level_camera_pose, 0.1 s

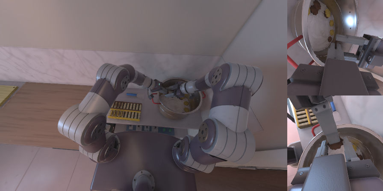R 172 597 420, -60 74 30, 26 -18 95, 45. L 151 591 424, 78 62 4, 60 -74 -30, 4. Base. Camera 1615, 0 83 55, 100 0 0
R543649355440574530526482595045 L538648356578562504560426470004 B500500500

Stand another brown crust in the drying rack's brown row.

R543649355440574530525482595041 L538648356578562504560426469000
